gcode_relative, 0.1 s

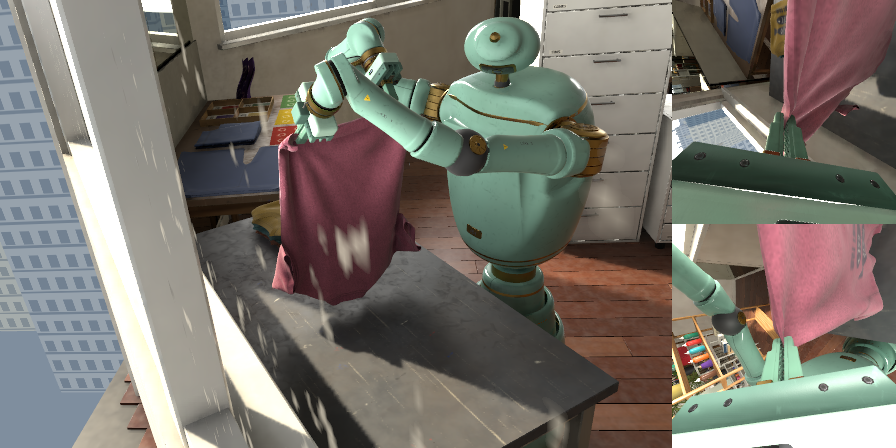R 367 -42 1269, 10 72 -69, 11 -70 -71, 3. L 615 -24 1270, 10 -71 -70, 11 70 -70, 4. Base. Camera 1080 1063 1676, -39 -80 -47, -88 47 -8

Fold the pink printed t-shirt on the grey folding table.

T1 G91 G1 X0.2 Y0.3 Z-3.8 A0.0 B0.0 C0.0 S0.0
T2 G91 G1 X-0.4 Y0.5 Z-3.9 A0.0 B0.0 C0.0 S0.9
